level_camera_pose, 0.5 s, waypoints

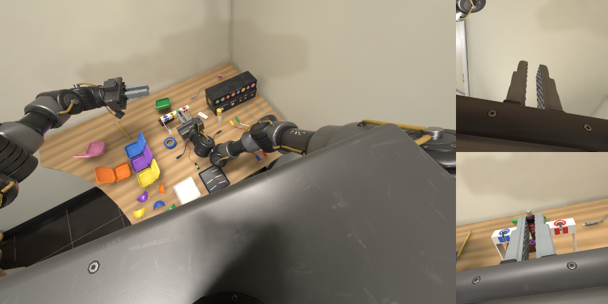R -221 604 489, -58 0 81, 81 0 58, 10. L -297 425 454, 98 0 21, -21 1 98, 14. Base. Head -22 64. Camera 1531, 0 90 44, 100 0 0
R445651372442500581581500558010 L426606364598500521479501598014 B500500500 E500500

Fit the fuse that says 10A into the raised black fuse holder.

R450652382442500581581500558001 L426606364598500521479500598014 E502496
